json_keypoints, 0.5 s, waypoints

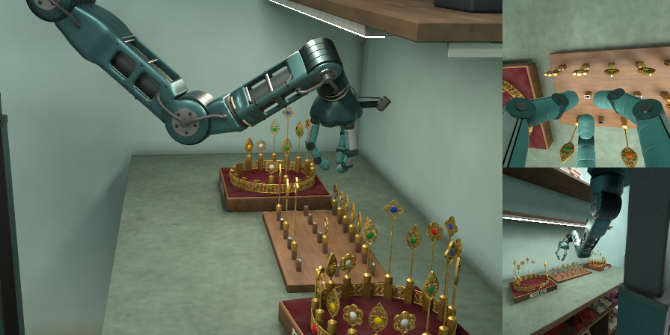R 605 -72 154, 8 18 -98, -56 -81 -19, 21, tips 0 -19 152, 16 9 153, -17 10 152. Base. Camera 305 -1393 534, 10 95 -28, 100 -10 1
{"arm": {"points": [595.3, -93.4, 271.5, 616.4, -55.3, 157.8, 593.6, -88.2, 149.9], "thumb": [0.0, -18.7, 152.2], "index": [15.7, 9.1, 152.7], "middle": [-16.6, 9.6, 152.3]}, "base": [0.0, 0.0, 0.000]}

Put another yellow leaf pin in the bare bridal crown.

{"arm": {"points": [628.3, -148.9, 239.2, 639.4, -130.9, 119.3, 618.9, -166.7, 119.1], "thumb": [0.0, -19.3, 152.2], "index": [15.5, 8.9, 151.9], "middle": [-16.3, 9.9, 152.4]}, "base": [0.1, 0.0, 0.000]}
